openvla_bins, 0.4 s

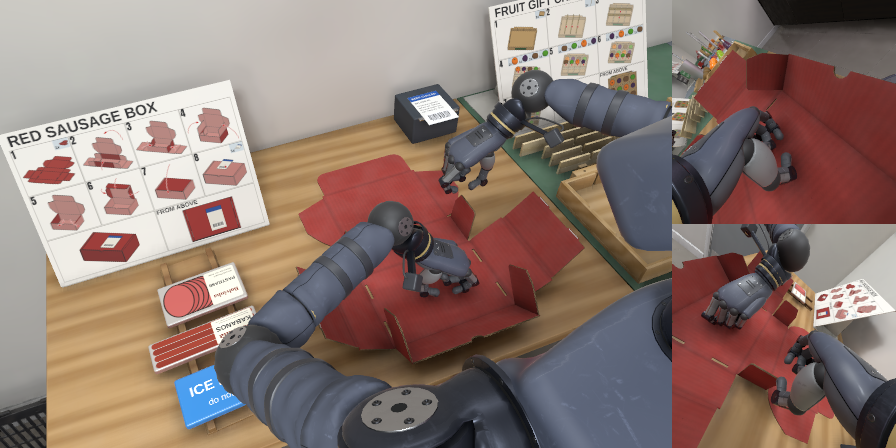R 244 -64 1045, -6 71 71, -94 21 -28, 12, tips 18 28 107, 17 66 108, 7 43 74, -10 40 66, -21 39 59. L 202 130 1000, 5 67 74, -99 10 -2, 12, tips 17 -28 106, 17 -66 107, 7 -43 74, -10 -40 66, -21 -39 60. Base. Camera 832, -4 -67 -74

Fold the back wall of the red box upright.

128 129 133 128 128 128 33 128 128 128 128 128 128 128 128 128 128 128 128 128 128 129 128 128 128 128 128 128 41 128 128 129 127 128 130 128 128 128 128 128 128 128 128 128 128 128 128
